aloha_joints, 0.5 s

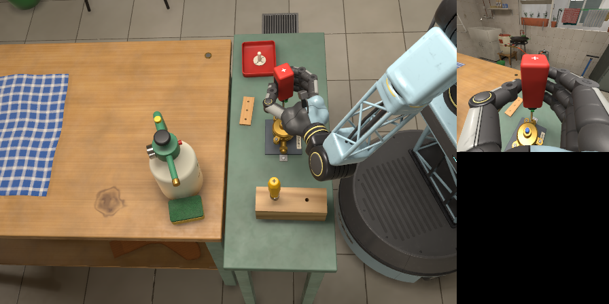R joints -27 29 -18 135 105 -72 71, 512 -188 240, 3 -97 -23, -100 -3 -1, 36, tips 0 -29 174, 30 29 178, 0 30 179, -30 30 179. Torso joints 469. Camera 787 477 1315, -6 -44 -89, -95 31 -9
[-0.465, 0.506, -0.318, 2.354, 1.836, -1.255, 1.240, 0.24, 0.000, -0.029, 0.174, 0.030, 0.029, 0.178, 0.000, 0.030, 0.179, -0.030, 0.030, 0.179, 0.469]

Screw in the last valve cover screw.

[-0.530, 0.482, -0.269, 2.380, 1.952, -1.320, 1.253, 0.14, 0.000, -0.005, 0.165, 0.030, 0.014, 0.173, 0.000, 0.014, 0.174, -0.030, 0.014, 0.174, 0.469]
